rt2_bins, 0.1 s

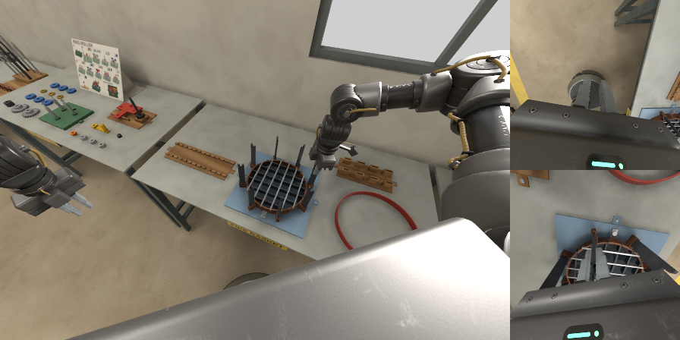R 462 -357 138, 0 0 -100, -96 28 0, 6. L 462 400 223, 0 0 -100, 59 -81 0, 18. Base. Head -15 53. Camera 121 -19 693, 58 -16 -80, -26 -97 0

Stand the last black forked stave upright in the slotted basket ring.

0 128 128 128 128 128 128 200 128 128 128 128 128 128 214 128 128 128 128 128
